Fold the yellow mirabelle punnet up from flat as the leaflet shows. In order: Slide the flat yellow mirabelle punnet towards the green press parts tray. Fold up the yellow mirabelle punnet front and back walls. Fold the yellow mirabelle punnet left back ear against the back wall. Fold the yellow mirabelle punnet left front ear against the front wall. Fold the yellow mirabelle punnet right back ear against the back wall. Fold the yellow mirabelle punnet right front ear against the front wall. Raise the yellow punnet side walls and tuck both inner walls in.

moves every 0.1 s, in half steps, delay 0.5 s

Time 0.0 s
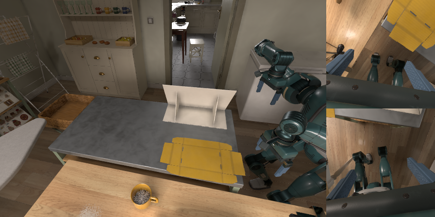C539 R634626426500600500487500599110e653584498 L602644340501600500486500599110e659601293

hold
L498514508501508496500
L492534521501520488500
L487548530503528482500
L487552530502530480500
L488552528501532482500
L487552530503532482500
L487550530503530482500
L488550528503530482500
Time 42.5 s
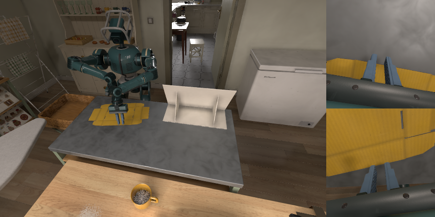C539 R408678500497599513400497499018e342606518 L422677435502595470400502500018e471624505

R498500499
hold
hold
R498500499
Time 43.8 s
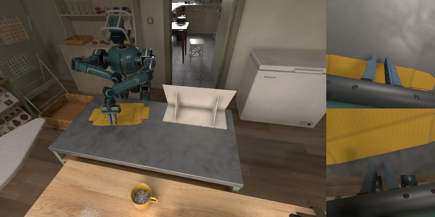C539 R415680504500599517400500500018e346609517 L413679435500595469400500501018e467625505

hold
R503508490 L499506510
R503506482 L500506521
R501506475 L500504521
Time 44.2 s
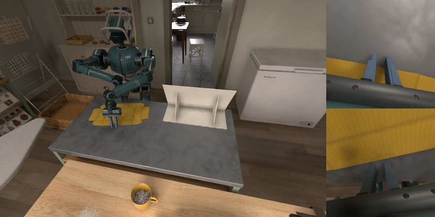C539 R416685504500599517400500500018e347611516 L414685434500595469400500500018e466628505

R500504477498502499500 L499504516
R501496484497506497500 L499496512503506503500
R501488484494510492500 L497488512504510507500
R498486485493514479500 L497486510506514516500
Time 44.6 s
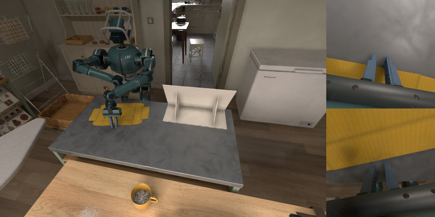C539 R416685504500598518400500500018e347612516 L414684436500595468400500500018e468628505

R498488485492512469500 L497490512509516527500
R496494484489504466500 L499498510511508534500
R496496486487496467500e436510513 L501502511513500535500
R496492486486494471500 L501500511513498529500
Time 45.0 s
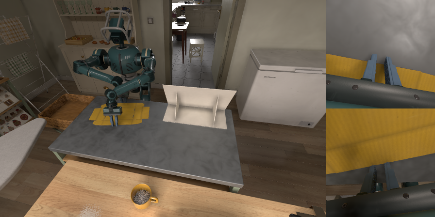C539 R416685502501598520400501502018e346612516 L414684437498594467400498503018e472627505

R496488484486496477500 L499496512514498523500
R498486485487496482500 L496492513513500518500
R499484483485498481500 L496490513516500517500
R498478479481500478500 L497482518521502523500
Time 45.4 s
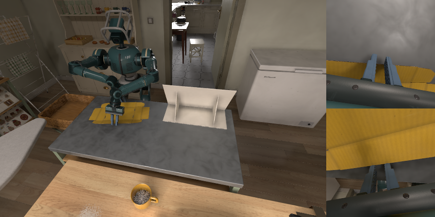C539 R416683502523596516403523505018e333615518 L414682437476593471403478508018e481631506

R497470474476500474500 L497476524524504526500
R499468466473500471500 L497478532526506526500
R499474460473500471500 L498482537528504527500
R499482454476500474500 L498488543526504526500
